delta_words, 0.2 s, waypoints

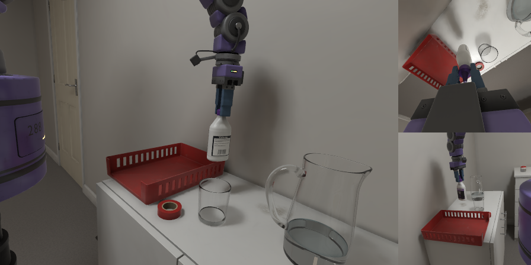R 73 73 607, 1 100 -1, 28 -1 -96, 29. Camera 1134, 2 23 97, 100 -8 0

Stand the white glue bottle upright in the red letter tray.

R left 42 down 2 away 33 tipaway 0 close 4
